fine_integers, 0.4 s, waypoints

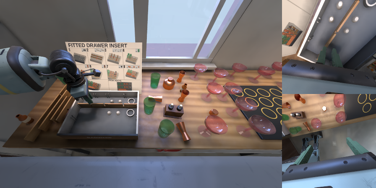R 279 -414 374, 0 0 -100, 0 -100 0, 110. L 467 259 100, 0 0 -100, -94 -33 0, 19. Base. Head 0 52. Camera 193 0 494, 62 0 -79, 0 -100 0
27916,-41364,37422,-31405,12,-46,11000,46725,25915,10017,-25644,18102,-6,1903,0,0,0,-14,9062

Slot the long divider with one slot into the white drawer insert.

27887,-41375,37416,-31412,11,-45,11000,46204,35038,10844,-28978,11966,15,1903,-23,7,1,-19,9057
